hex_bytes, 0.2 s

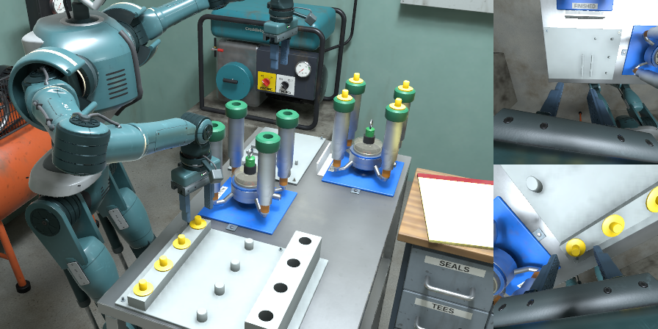R -99 713 1038, 0 100 0, -67 1 -74, 61. L 103 511 1486, 1 100 -1, -56 0 -83, 42. Base. Camera 783, 1 49 87, 100 -2 0

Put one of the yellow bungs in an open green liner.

80B7FB8BC800800800B0C8008008008008008009D4800800800
